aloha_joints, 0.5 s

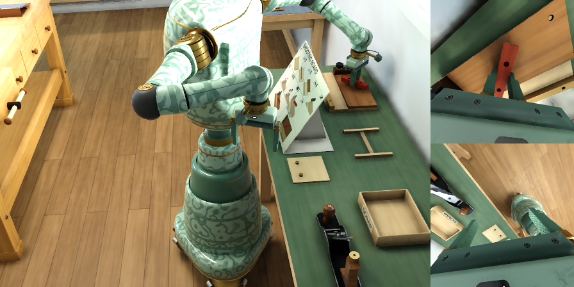R joints 111 86 -99 128 -124 117 -96, 329 -380 298, -1 0 -100, -99 -15 1, 110. L joints 64 72 -87 82 105 -73 15, 412 508 61, 0 -1 -100, -28 -96 1, 23. Torso joints 389. Base. Camera 796 -1442 1157, -40 70 -59, 88 46 -4
[1.114, 1.255, -1.527, 1.426, 1.827, -1.274, 0.261, 0.21, 1.939, 1.502, -1.731, 2.236, -2.159, 2.048, -1.675, 1.00, 0.389, 0.000, 0.000, 0.000]

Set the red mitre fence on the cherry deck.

[1.095, 1.238, -1.531, 1.407, 1.804, -1.246, 0.256, 0.00, 1.939, 1.502, -1.731, 2.236, -2.159, 2.048, -1.675, 1.00, 0.389, 0.000, 0.000, 0.000]
